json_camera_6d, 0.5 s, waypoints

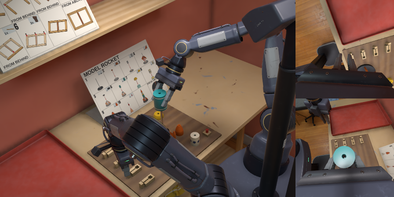R 46 9 1415, -41 89 20, -62 -44 65, 49. L -79 257 1287, 9 78 61, -36 -55 75, 17. Base. Camera 1167, -8 -79 -61
{"right": {"position": [0.046, 0.009, 1.415], "rotation": [-0.662, -0.145, -0.735, -0.624, -0.436, 0.649], "gripper": 0.049}, "left": {"position": [-0.079, 0.257, 1.287], "rotation": [-0.928, 0.288, -0.239, -0.364, -0.549, 0.753], "gripper": 0.017}, "base": [0.000, 0.000, 0.000]}

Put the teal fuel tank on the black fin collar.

{"right": {"position": [0.054, 0.088, 1.476], "rotation": [-0.663, -0.146, -0.735, -0.624, -0.436, 0.649], "gripper": 0.039}, "left": {"position": [-0.079, 0.257, 1.287], "rotation": [-0.928, 0.287, -0.239, -0.364, -0.549, 0.753], "gripper": 0.017}, "base": [0.000, 0.000, 0.000]}
